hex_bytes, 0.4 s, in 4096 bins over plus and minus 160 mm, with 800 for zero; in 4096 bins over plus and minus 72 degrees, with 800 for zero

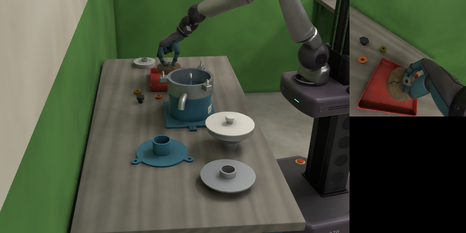R -27 690 1749, 0 100 0, -99 0 14, 19, tips 15 30 124, 24 63 125, 7 64 125, -10 43 56, -22 42 51. Base. Camera 784, 0 48 88, 100 0 0

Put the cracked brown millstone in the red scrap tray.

7FB80F84A7FE801805F6A800800800800800800800800800800800800800800800800800800
